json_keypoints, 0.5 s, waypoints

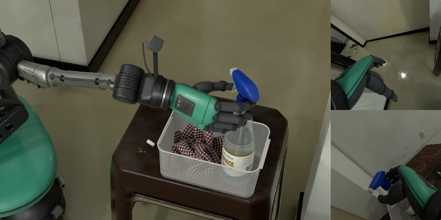R 500 -646 750, 97 -1 -25, -1 -100 0, 50, tips 15 13 125, 21 78 126, 4 78 126, -13 77 122, -28 76 109. L 431 -2 773, 0 0 -100, -100 0 0, 96, tips 15 12 123, 21 -106 124, 4 -106 125, -13 -107 122, -28 -104 102. Camera -12 -1294 1482, 34 64 -69, 88 -48 -1
{"right": {"points": [384.1, -645.6, 780.6, 500.4, -611.1, 750.2, 500.0, -681.3, 750.1], "thumb": [14.6, 12.8, 124.7], "index": [21.2, 77.8, 125.6], "middle": [3.6, 78.2, 125.7], "ring": [-12.6, 76.8, 122.2], "little": [-27.7, 75.6, 109.3]}, "left": {"points": [431.0, -1.9, 893.4, 373.0, -1.9, 773.4, 489.0, -1.9, 773.4], "thumb": [15.1, 12.0, 123.1], "index": [21.1, -105.7, 124.2], "middle": [4.0, -106.3, 125.3], "ring": [-12.5, -106.9, 121.6], "little": [-28.1, -104.4, 102.2]}}

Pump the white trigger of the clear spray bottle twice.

{"right": {"points": [384.0, -649.9, 780.3, 500.2, -630.0, 749.9, 499.9, -671.1, 749.9], "thumb": [17.6, 49.6, 115.0], "index": [20.5, 60.1, 122.0], "middle": [4.2, 69.5, 123.4], "ring": [-12.6, 73.3, 121.1], "little": [-27.7, 76.8, 109.3]}, "left": {"points": [430.9, -2.2, 893.4, 372.9, -2.2, 773.4, 488.9, -2.1, 773.4]}}
